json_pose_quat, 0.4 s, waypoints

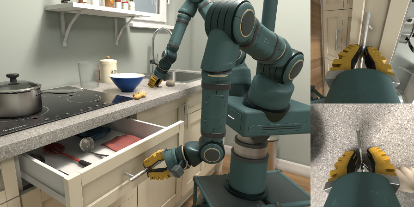R 409 -446 167, 39 -36 -85, -68 -74 0, 25. L 527 288 40, 85 -31 -43, 33 -33 89, 8. Camera 618 967 420, -15 -96 -25, -99 15 0
{"right": {"position": [0.409, -0.446, 0.167], "rotation": [0.100, 0.896, -0.349, 0.256], "gripper": 0.025}, "left": {"position": [0.527, 0.288, 0.040], "rotation": [0.406, 0.738, 0.415, 0.345], "gripper": 0.008}}

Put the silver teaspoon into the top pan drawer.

{"right": {"position": [0.409, -0.446, 0.165], "rotation": [0.100, 0.896, -0.350, 0.257], "gripper": 0.012}, "left": {"position": [0.525, 0.290, 0.037], "rotation": [0.402, 0.739, 0.417, 0.344], "gripper": 0.002}}
